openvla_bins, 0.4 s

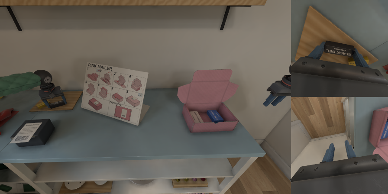R 643 33 662, -1 73 69, -100 4 -5, 34. L -588 46 857, -7 74 67, -88 28 -39, 84. Base. Head -2 35. Camera 558, 0 -81 -58

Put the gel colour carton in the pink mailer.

128 128 128 128 128 128 78 129 108 113 128 128 128 172 128 128 128 128 128
